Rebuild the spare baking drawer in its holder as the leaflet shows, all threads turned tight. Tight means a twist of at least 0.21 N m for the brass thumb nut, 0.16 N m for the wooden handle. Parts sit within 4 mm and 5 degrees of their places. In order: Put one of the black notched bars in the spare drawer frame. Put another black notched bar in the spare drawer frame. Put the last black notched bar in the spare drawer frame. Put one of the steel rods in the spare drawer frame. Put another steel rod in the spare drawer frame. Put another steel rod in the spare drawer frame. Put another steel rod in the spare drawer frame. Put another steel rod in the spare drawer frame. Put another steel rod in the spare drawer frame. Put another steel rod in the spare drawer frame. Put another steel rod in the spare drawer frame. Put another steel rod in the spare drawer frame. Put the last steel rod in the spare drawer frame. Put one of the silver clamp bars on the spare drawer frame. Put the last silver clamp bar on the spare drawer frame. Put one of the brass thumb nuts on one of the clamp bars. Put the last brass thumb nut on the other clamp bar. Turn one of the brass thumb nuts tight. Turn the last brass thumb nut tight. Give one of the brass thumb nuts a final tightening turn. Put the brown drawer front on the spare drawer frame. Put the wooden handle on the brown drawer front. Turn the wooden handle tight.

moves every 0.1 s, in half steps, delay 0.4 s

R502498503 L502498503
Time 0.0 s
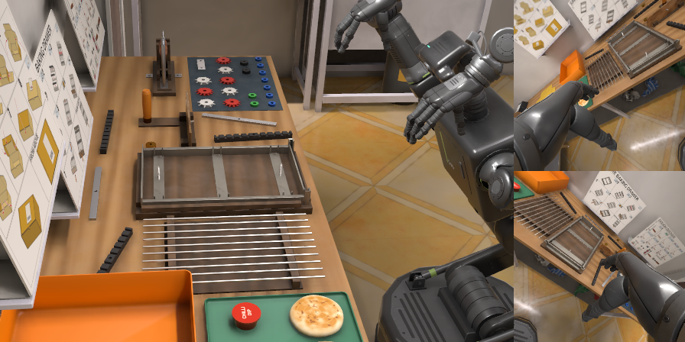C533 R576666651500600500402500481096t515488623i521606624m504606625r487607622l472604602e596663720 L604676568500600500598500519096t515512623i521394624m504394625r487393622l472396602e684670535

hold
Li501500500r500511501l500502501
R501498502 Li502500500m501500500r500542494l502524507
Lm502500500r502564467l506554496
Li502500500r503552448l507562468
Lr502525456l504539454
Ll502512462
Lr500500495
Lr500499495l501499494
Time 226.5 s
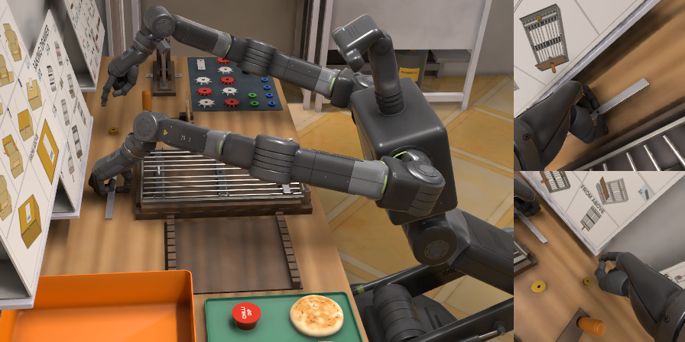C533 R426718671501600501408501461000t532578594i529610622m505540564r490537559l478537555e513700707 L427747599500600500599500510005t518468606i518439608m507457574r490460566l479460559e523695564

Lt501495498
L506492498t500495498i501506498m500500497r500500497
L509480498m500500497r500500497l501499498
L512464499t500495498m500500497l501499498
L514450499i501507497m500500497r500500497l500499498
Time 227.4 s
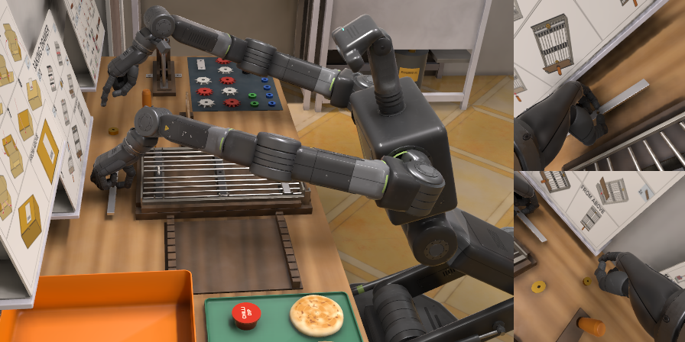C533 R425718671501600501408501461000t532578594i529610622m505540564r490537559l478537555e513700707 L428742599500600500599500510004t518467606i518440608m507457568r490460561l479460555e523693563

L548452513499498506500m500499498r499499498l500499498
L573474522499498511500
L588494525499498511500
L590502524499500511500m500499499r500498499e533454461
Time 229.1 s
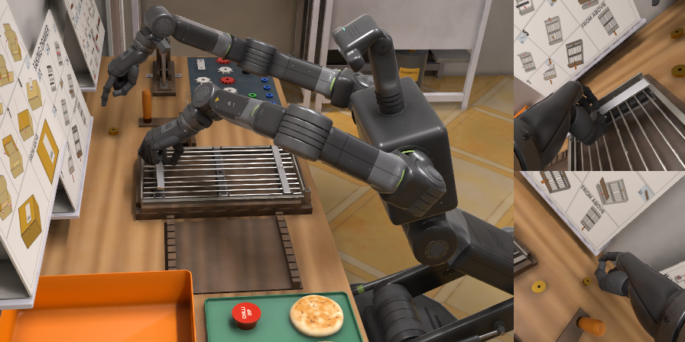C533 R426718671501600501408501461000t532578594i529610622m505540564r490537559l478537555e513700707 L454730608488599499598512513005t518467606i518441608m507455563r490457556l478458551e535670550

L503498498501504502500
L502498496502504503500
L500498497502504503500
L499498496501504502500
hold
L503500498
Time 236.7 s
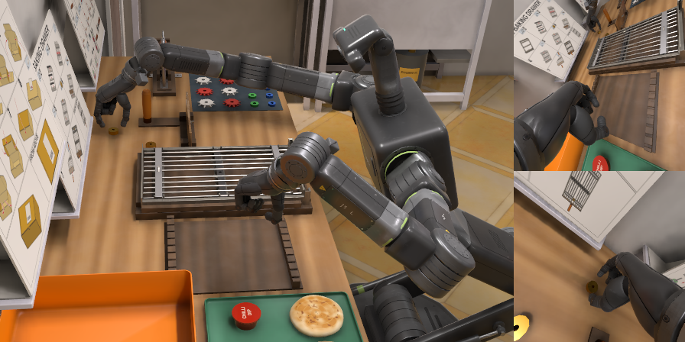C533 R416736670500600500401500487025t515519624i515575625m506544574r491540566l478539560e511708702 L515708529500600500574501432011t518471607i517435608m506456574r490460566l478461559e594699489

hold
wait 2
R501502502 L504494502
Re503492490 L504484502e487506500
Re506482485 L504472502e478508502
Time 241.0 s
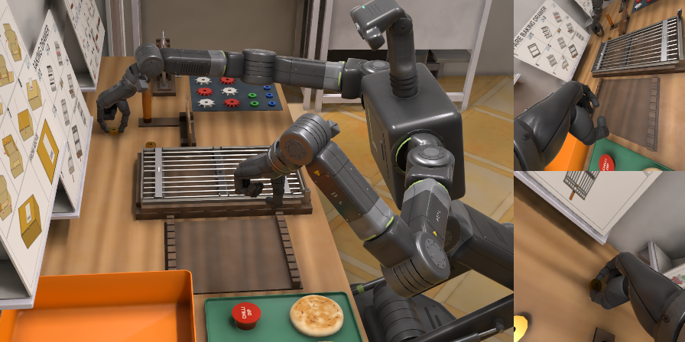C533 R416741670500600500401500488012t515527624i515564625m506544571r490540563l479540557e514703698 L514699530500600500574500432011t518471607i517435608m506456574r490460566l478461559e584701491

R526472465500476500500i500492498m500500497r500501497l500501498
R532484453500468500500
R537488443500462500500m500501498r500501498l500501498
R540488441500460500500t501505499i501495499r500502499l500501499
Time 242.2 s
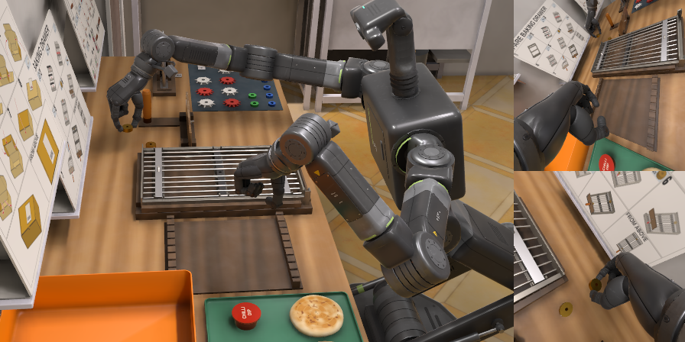C533 R430726647499600501420500439013t515526624i515564625m507544565r490542558l479541553e514700698 L514699530500600500574500432011t518471607i517435608m506456574r490460566l478461559e584701491

R539486439499460498500i501493498l500500499
R540486441499460498500
R539486442498460501500t501504499i501495498
R539488442498460501500t501505499i501496499r500500501l500500501
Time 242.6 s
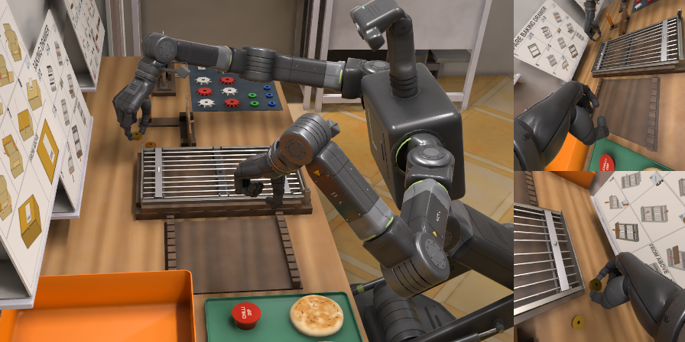C533 R438724634500600501441500419012t515527624i515565626m507544567r490541560l479540554e513699693 L514699530500600500574500432011t518471607i517435608m506456574r490460566l478461559e584702491

R539488442500462500500m500500501
R535490445500464500500
R530496454500470500500
R521516471499480498500
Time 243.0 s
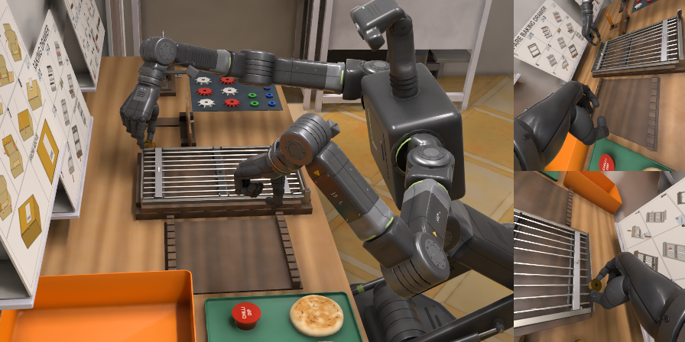C533 R446722621500600500467500405013t515526624i515564625m507544566r490541559l478540553e512699685 L514699530500600500574500432011t518471607i517435608m506456574r490460566l478461559e584702491

R513530487500488500500
R506526498
hold
hold
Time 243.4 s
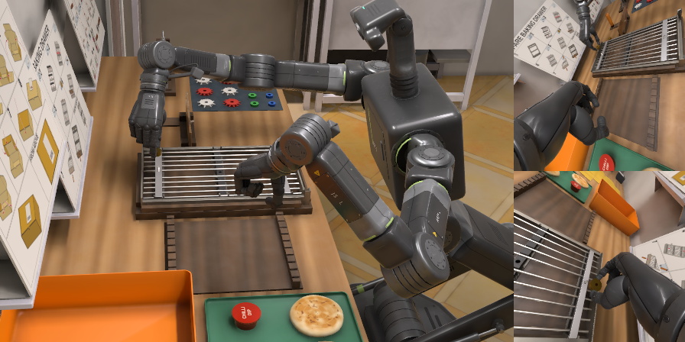C533 R453720609499600500493500400013t515526624i516565625m507544567r490541560l478540554e513696674 L514699530500600500574500432011t518471607i517435608m506456574r490460566l478461559e584702491

hold
hold
hold
hold
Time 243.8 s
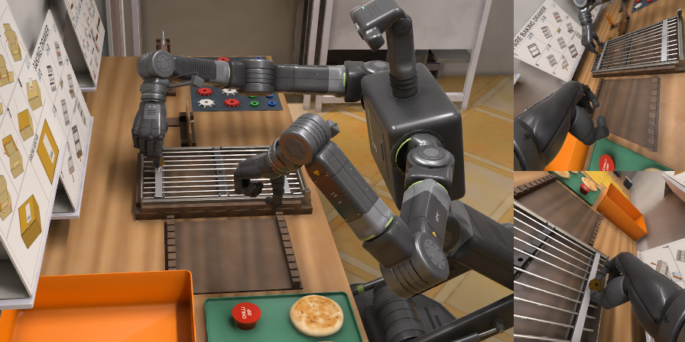C533 R454725607500600500498500400013t515526624i516565625m507544567r490541560l478540554e513699673 L514699530500600500574500432011t518471607i517435608m506456574r490460566l478461559e584702491

R502498503500500497500
R502498503502500496500
R503500500
R503504500502500499500
R501508502
R502508503
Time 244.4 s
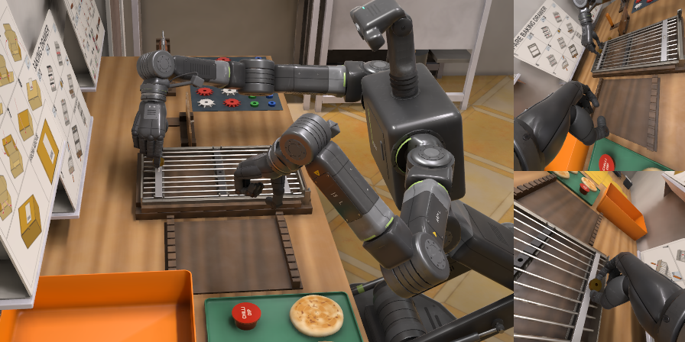C533 R454725607500600500498500400013t515526624i516565625m507544567r490541560l478540554e513699673 L514699530500600500574500432011t518471607i517435608m506456574r490460566l478461559e584702491

R502508503
R502508503
R502506503
R502502503
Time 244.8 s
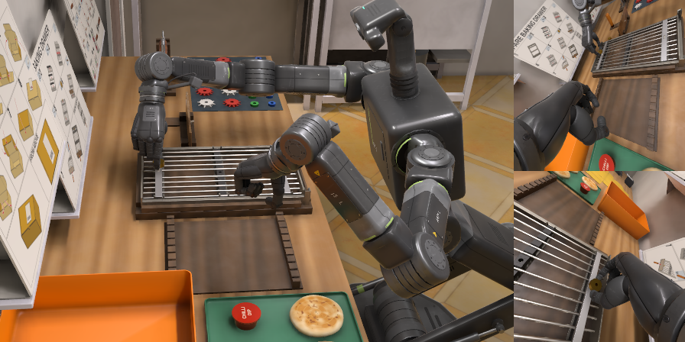C533 R454726607502600502498502400013t515526624i516565625m507544567r490541560l478540554e513699671 L514699530500600500574500432011t518471607i517435608m506456574r490460566l478461559e584702491

hold
hold
Rt501502500i500497500
Rt500499500i500499500
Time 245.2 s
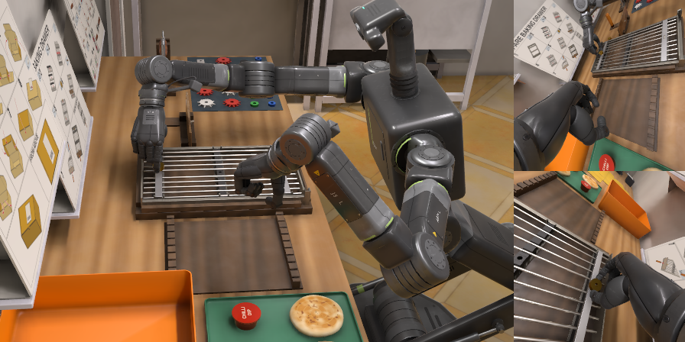C533 R454728607502600502498502400013t515527624i516565625m507544567r490541560l478540554e513700671 L514699530500600500574500432011t518471607i517435608m506456574r490460566l478461559e584702491

Ri500501500
Rt500498500i500502500
Rt500498500i500502500
R504498502t500497500i500503500
Rt500495500i500506500m500500502r500500502l500500502
Rt500496500r500500503l501499503
Rm500499505r500500503l501498503
Rm499499505l501499503
Rr500500502l500500502
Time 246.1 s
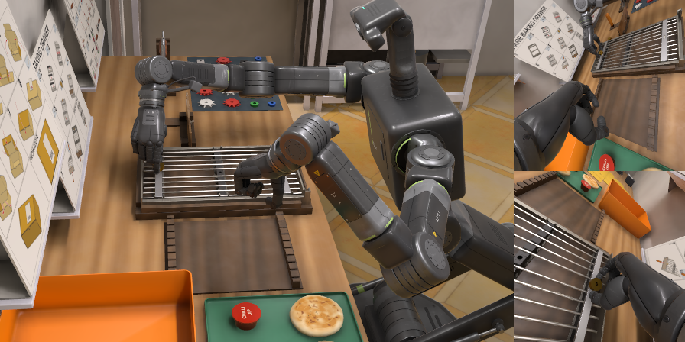C533 R454729607502600502498502400017t515524624i516568626m507544567r490541560l478540554e513700671 L514699530500600500574500432011t518471607i517435608m506456574r490460566l478461559e584702491

hold
R502486506500502500500t500499500i499501499r500500502l500500501
R500466510500504500500r500499501e503472500
R497458522498512501500r500499501e499476518
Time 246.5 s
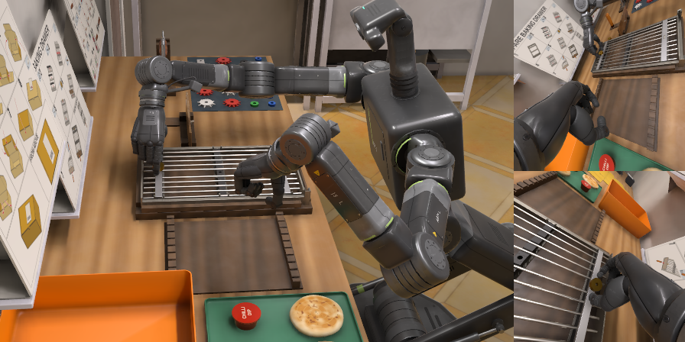C533 R454729607502600502498502400023t515520624i516573626m507543572r490541563l479539558e513700671 L514699530500600500574500432011t518471607i517435608m506456574r490460566l478461559e584702491

R495472539498522501500r500499501
R493490556500530500500
R489498567500536500500
R487496571498538501500
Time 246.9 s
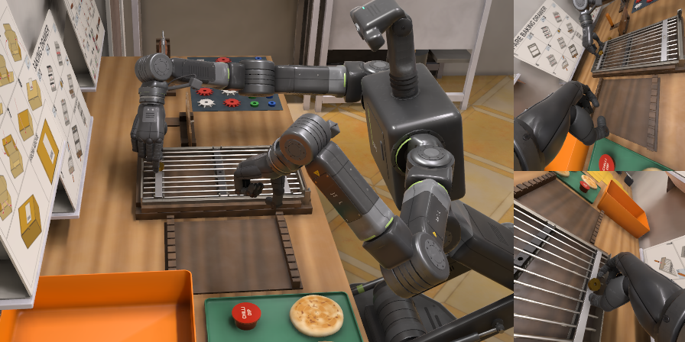C533 R454726608502600502497502400024t515520624i515574625m506543574r490541565l479539559e513698672 L514699530500600500574500432011t518471607i517435608m506456574r490460566l478461559e584702491

R487498571498538501500
R488498570501538502500
R488498570501540502500
R488498570498540501500e513498559
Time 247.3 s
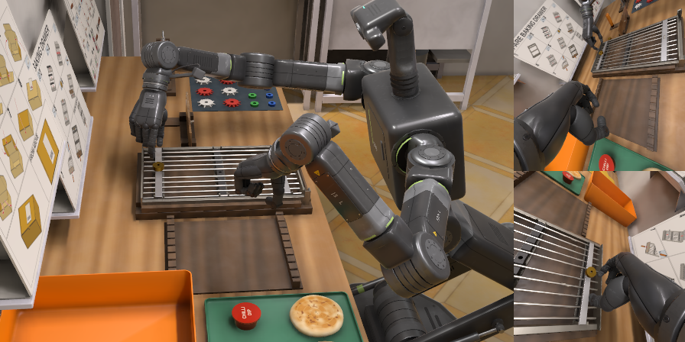C533 R452722618502600501477502403024t515520624i515574625m506543574r490540566l479539559e512699684 L514699530500600500574500432011t518471607i517435608m506456574r490460566l478461559e584701491

R487498571498538501500
R488496570500538500500
R489498567500536500500
R491506557500532500500
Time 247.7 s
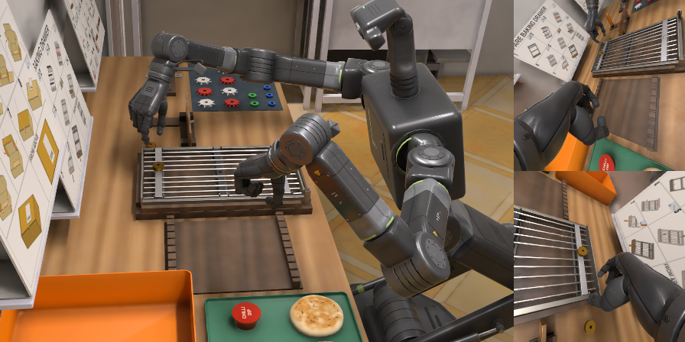C533 R448722632501600501450501413024t515520624i515574625m506543574r490540566l479539559e514702699 L514699530500600500574500432011t518471607i517435608m506456574r490460566l478461559e584701491

R492516545501524502500
R496532528501516502500
R498546514
R502554506
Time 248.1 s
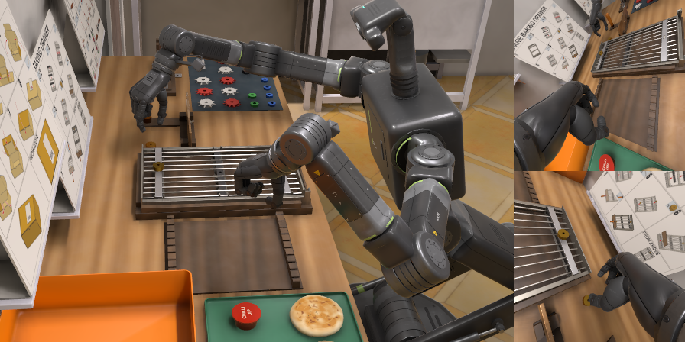C533 R445722646501600500428500430024t515520624i515574625m506543574r490540566l479539559e518702710 L514699530500600500574500432011t518471607i517435608m506456574r490460566l478461559e584701491

R501550502
R503536500
R501514502
hold
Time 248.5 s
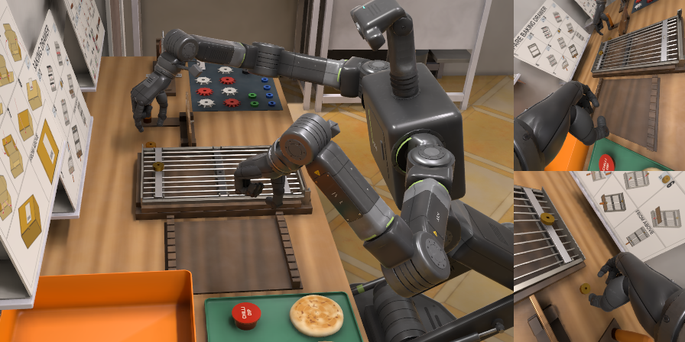C533 R444729653500600500420500440024t515520624i515574625m506543574r490540566l479539559e520705715 L514699530500600500574500432011t518471607i517435608m506456574r490460566l478461559e584701491

hold
hold
hold
R501508502497500500500
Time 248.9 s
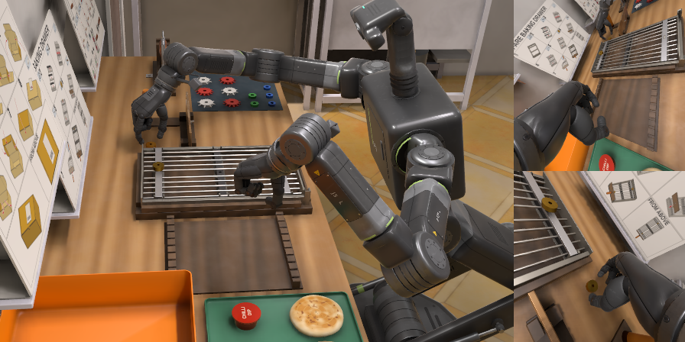C533 R444737653500600501420500440024t515520624i515574625m506543574r490540566l479539559e520710716 L514699530500600500574500432011t518471607i517435608m506456574r490460566l478461559e584701491

R500516500
R501522502
R503518500
R503512500
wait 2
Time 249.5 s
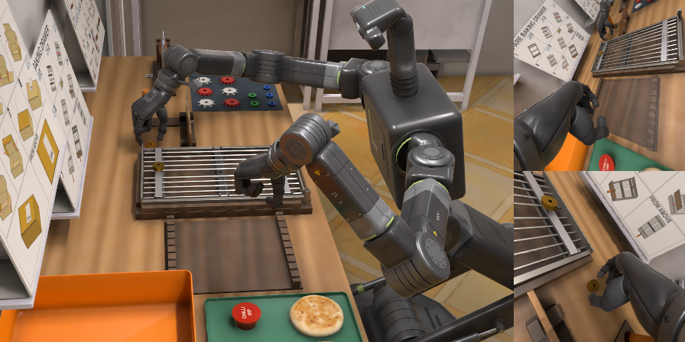C533 R444739653500600499420500440024t515520624i515574625m506543574r490540566l479539559e521711716 L514699530500600500574500432011t518471607i517435608m506456574r490460566l478461559e584702491

Rt500503500i500498500
Rt500505500i500496500
hold
Rt500504500i500496500
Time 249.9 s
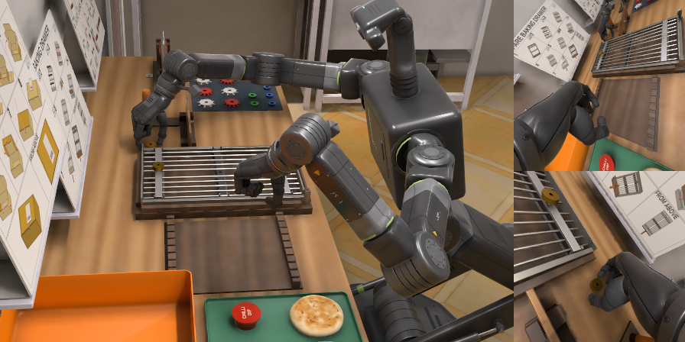C533 R444742652500600499420500440024t515520624i515574625m506543574r490540566l479539559e521712716 L514699530500600500574500432011t518471607i517435608m506456574r490460566l478461559e584701491

Rt500503500i500496500
Rt500503500
Rt500503500i500496500
Rt500504500i500496500
Rt500504500
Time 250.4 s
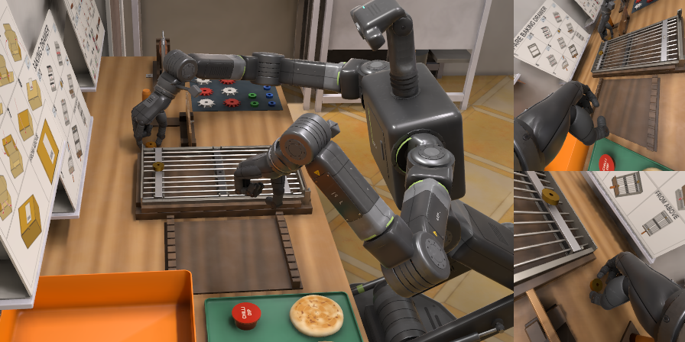C533 R444742652500600499420500440017t515525624i515570625m506543574r490540566l479539559e521712716 L514699530500600500574500432011t518471607i517435608m506456574r490460566l478461559e584701491

Rt500499500i500496500
Rt500503499i500497499
Rt501507498i501493498m500500498r500500498l500501498
R502496503t501511497i501492497m501500497r500500497l501500497
R502486503i501492498
R501472502m500500497r500500497l501501497
R501454502m500500497r500500497l501500498e495474494
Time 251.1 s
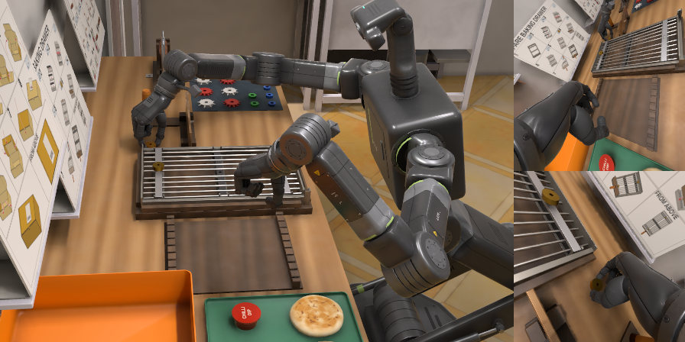C533 R444742652500600499420500440012t515528624i515566625m506543574r490540566l479539559e521712716 L514699530500600500574500432011t518471607i517435608m506456574r490460566l478461559e584701491

R503440500i501491498m500500497l500500498e495466494
R510422500500496500500m500500497r500500497l500500498
R522418493500492500500
R548432480500482500500m500500497r499500497l500501498
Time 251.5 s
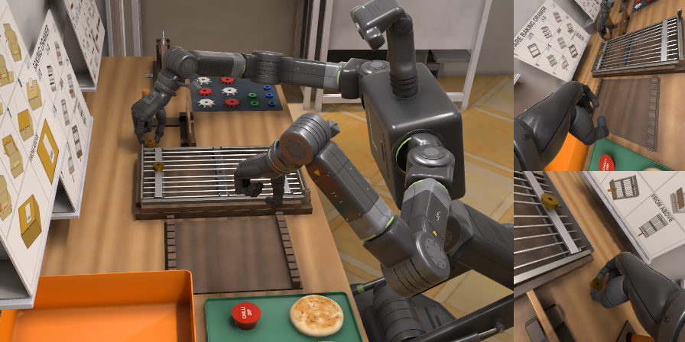C533 R444738652500600499420500440010t515529624i515566625m507543570r491540562l479540556e521711716 L514699530500600500574500432011t518471607i517435608m506456574r490460566l478461559e584701491

R575460469500472500500
R593480463500464500500
R601492460500462500500t500508498m500501498r500501499l500501499e512508521
R605500456500460500500e509508518
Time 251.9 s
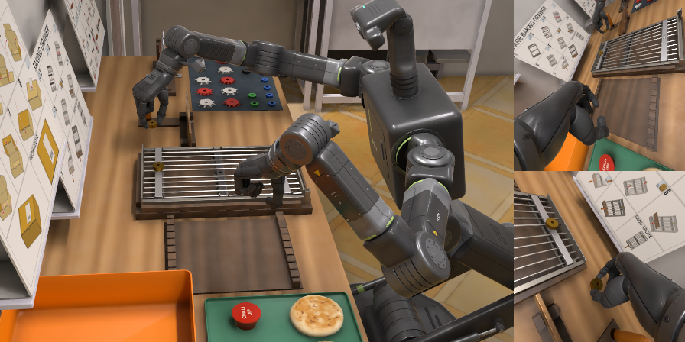C533 R446723651500600499423499437010t515529624i515566625m507543567r491540559l479540553e520704715 L514699530500600500574500432011t518471607i517435608m506456574r490460566l478461559e584701491

R607500455500460500500
R605500456499460498500m500501499r500501499l500501499
R605498456499460498500
R605498456499458498500
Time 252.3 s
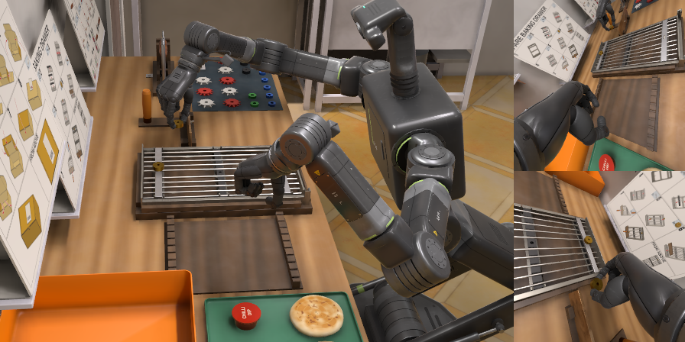C533 R466719643499600500441499419011t515529624i515566625m507544564r490540557l478541552e522704719 L514699530500600500574500432011t518471607i517435608m506456574r490460566l478461559e584701491

R607498455499458498500r500502499
R607498455499460498500e492502483
R605498456502460499500
R605498456500460500500
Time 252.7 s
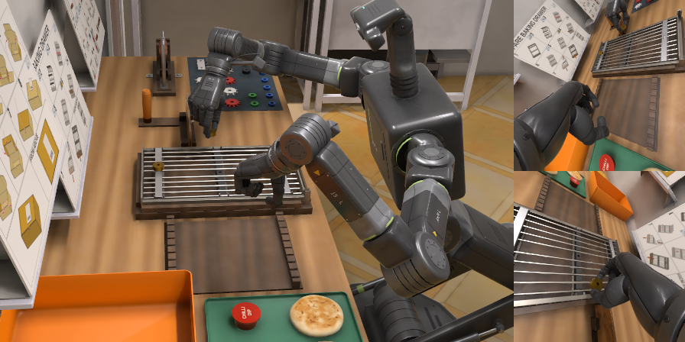C533 R487720634499600500466499406011t515529624i515566625m507545563r490541556l478542551e523706721 L514699530500600500574500432011t518471607i517435608m506456574r490460566l478461559e584702491

R604500457499460498500
R592502462499466498500
R577506468500470500500
R551520481500480500500
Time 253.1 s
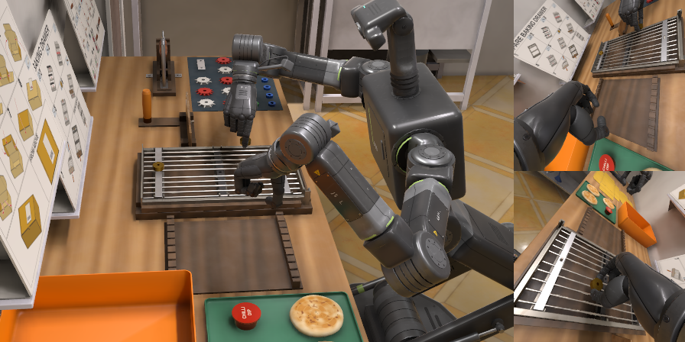C533 R509720625499600500495500400011t515529624i515566625m507545563r490543556l478542551e521707718 L514699530500600500574500432011t518471607i517435608m506456574r490460566l478461559e584701491

R527532492499490498500
R510524500
hold
R501498502
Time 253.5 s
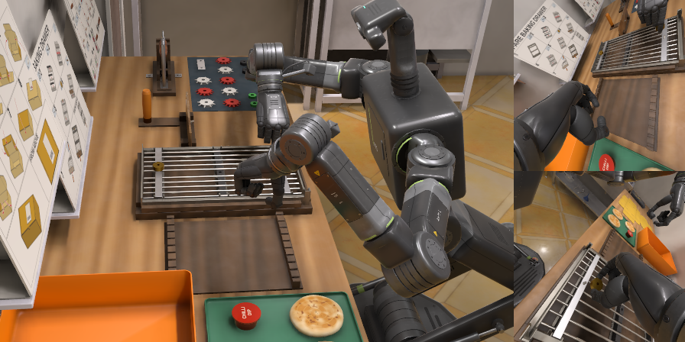C533 R527721617499600500519500402011t515529624i515566625m507545563r490543556l478542551e518708710 L514699530500600500574500432011t518471607i517435608m506456574r490460566l478461559e584701491

hold
hold
hold
hold
hold
